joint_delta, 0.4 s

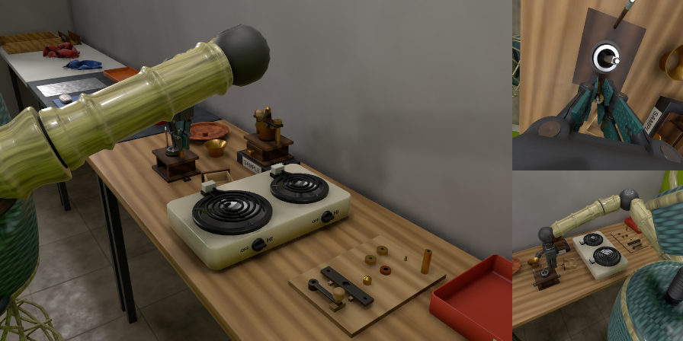R joints 107 13 71 99 106 70 -4, 677 157 122, 0 6 -100, 99 -10 0, 11. Torso joints 632. Base. Camera 22 -1004 667, 57 69 -44, 77 -64 -1

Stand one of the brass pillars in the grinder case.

R495499495501494494502489 B500500500
